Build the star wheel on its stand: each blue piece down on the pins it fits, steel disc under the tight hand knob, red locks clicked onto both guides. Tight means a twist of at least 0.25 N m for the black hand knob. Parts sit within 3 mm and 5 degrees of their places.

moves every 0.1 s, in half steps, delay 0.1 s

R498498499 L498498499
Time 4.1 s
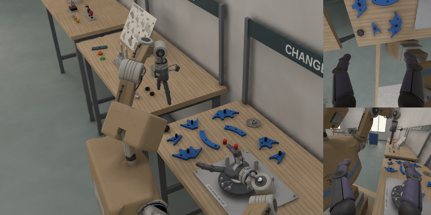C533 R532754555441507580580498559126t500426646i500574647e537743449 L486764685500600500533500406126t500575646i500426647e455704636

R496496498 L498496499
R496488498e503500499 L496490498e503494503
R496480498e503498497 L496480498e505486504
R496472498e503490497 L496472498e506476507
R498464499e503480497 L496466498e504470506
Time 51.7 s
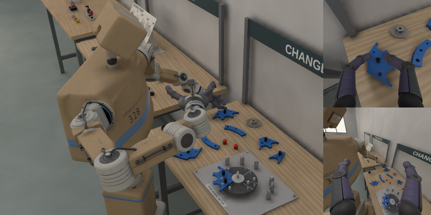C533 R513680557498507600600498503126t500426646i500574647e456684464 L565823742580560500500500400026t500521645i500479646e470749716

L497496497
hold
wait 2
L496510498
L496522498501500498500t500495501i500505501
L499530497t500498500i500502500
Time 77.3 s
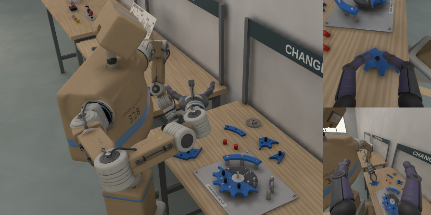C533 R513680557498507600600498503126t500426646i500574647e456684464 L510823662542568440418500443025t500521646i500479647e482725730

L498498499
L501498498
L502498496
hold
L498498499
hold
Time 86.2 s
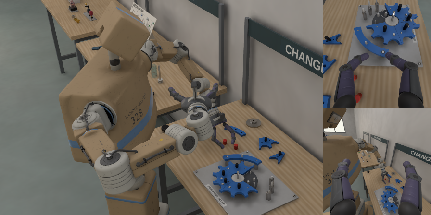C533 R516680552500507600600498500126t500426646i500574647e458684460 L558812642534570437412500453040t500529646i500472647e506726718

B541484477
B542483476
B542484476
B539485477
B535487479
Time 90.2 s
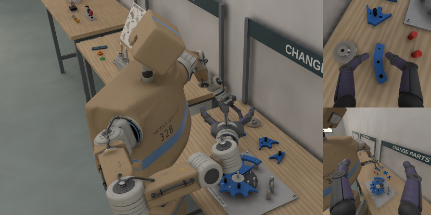C533 R538680518514507599599498486126t500426646i500574647e467684435 L578826702546576455431499427040t500529646i500472647e525729696

hold
hold
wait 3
L499496497
hold
hold
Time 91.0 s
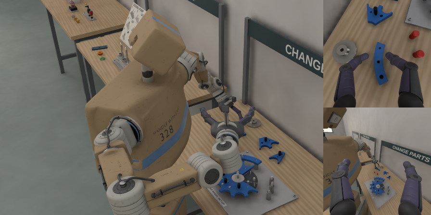C533 R538680518514507599599498486126t500426646i500574647e467684435 L578827702547576456432500427040t500529646i500472647e524730696

L496496498
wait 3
L486502507
L475508511502498501500
L479518508e486520492
L489526504e495532482
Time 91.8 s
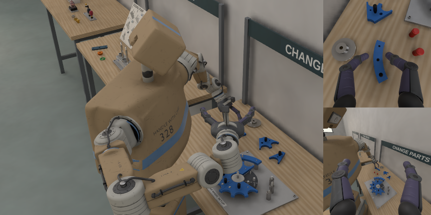C533 R538680518514507599599498486126t500426646i500574647e467684435 L576828703547576456432500427040t500529646i500472647e523731695

L497528501t500494499i500509498e503542473
L498524499t500498500i500502500e509542469
L499516497t500492498i500512497e510534472
L499512497t500501501i500498501e510526478
Lt500502501e506514487
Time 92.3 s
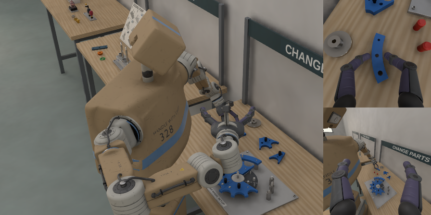C533 R538680518514507599599498486126t500426646i500574647e467684435 L575835704547577457432500426031t500524645i500477646e523741689

Li500494502
Lt500503501i500497501
Li500498500
Lt500496500i500504500
hold
Lt500495500i500505500
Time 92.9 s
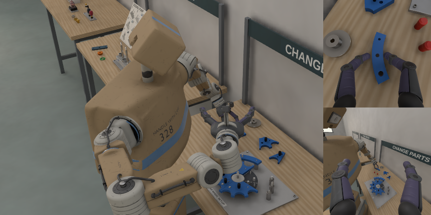C533 R538680518514507599599498486126t500426646i500574647e467684435 L575835704547577457432500426031t500524646i500476647e524742688

Lt500495500i500505500
Lt500492497i500511496
Lt500484494i500522491
Lt500479490i500530485
Li500529486
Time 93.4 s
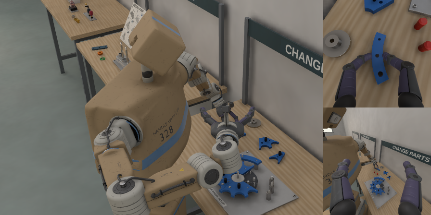C533 R538680518514507599599498486126t500426646i500574647e467684435 L575835704547577456432500426023t500520645i500481646e524742688

Lt500479491i500530486
Lt500482493i500527488
Lt500484494i500524490
L498494499t500486495i500521492
L499478493501502498500t500492498i500513496e490458533
L502460481501506498500e489424554
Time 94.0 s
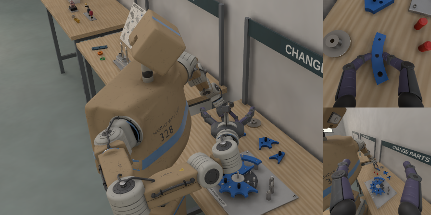C533 R538680518514507599599498486126t500426646i500574647e467684435 L575835704547577457432500426022t500520645i500481646e524742688

L509444451500514500500t500490497i500515495e504402559
L515442423498522499500t500487495i500518493
L517448403498528499500t500485494i500521491
L518458396497530501500t500483493i500524489
L519468394499530502500t500481492i500527487
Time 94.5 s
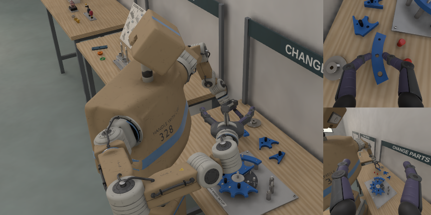C533 R538680518514507599599498486126t500426646i500574647e467684435 L578823687540577450421501438022t500520645i500481646e527720699

L521472395500530500500t500480491i500530486
L519476394498530499500
L518480396497530501500
L520482397499532502500
L521482395500532500500
